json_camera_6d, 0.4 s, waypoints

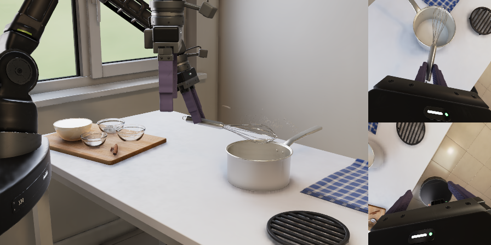R -30 -48 941, 1 97 26, -5 26 -96, 110. L 42 -14 1388, 35 93 11, -35 24 -91, 20. Camera 525, -1 -96 -26
{"right": {"position": [-0.030, -0.048, 0.941], "rotation": [0.999, 0.007, -0.049, -0.049, 0.262, -0.964], "gripper": 0.110}, "left": {"position": [0.042, -0.014, 1.388], "rotation": [0.868, -0.282, -0.410, -0.348, 0.244, -0.905], "gripper": 0.020}}

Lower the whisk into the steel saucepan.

{"right": {"position": [-0.031, -0.048, 0.941], "rotation": [0.999, 0.007, -0.049, -0.049, 0.263, -0.964], "gripper": 0.110}, "left": {"position": [0.045, -0.015, 1.391], "rotation": [0.867, -0.284, -0.410, -0.345, 0.252, -0.904], "gripper": 0.000}}
